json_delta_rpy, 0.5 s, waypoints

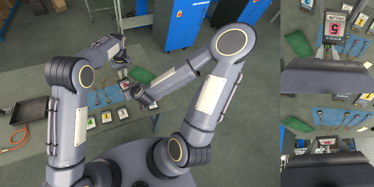R 452 -68 184, 74 20 -65, -26 97 0, 69. L 550 -61 192, -3 0 -100, -25 97 1, 23. Camera 41 -21 744, 53 -16 -83, -28 -96 0

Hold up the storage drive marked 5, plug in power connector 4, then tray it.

{"right": {"position": {"x": 0.0, "y": 0.4, "z": -0.4}, "rotation": {"roll": -0.1, "pitch": -0.1, "yaw": 0.2}, "grip": 0.54}, "left": {"position": {"x": 5.0, "y": 1.4, "z": 1.8}, "rotation": {"roll": 0.0, "pitch": -0.7, "yaw": 0.0}, "grip": 0.00}}
